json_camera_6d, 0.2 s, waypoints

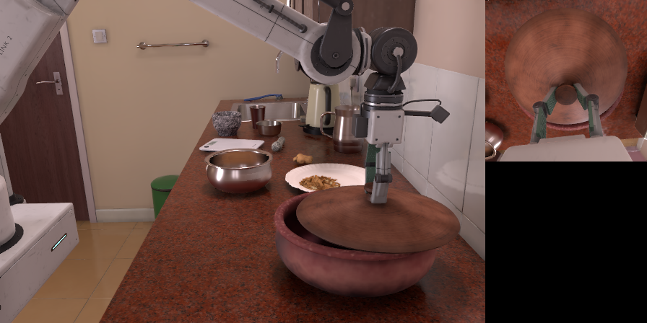R 240 56 779, 2 95 30, -3 30 -95, 33. Base. Camera 452, -4 -95 -30
{"arm": {"position": [0.240, 0.056, 0.779], "rotation": [1.000, -0.007, -0.029, -0.026, 0.302, -0.953], "gripper": 0.033}, "base": [0.000, 0.000, 0.000]}

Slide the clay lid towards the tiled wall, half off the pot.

{"arm": {"position": [0.276, 0.057, 0.777], "rotation": [0.996, -0.021, 0.087, 0.090, 0.301, -0.949], "gripper": 0.000}, "base": [0.000, 0.001, 0.000]}
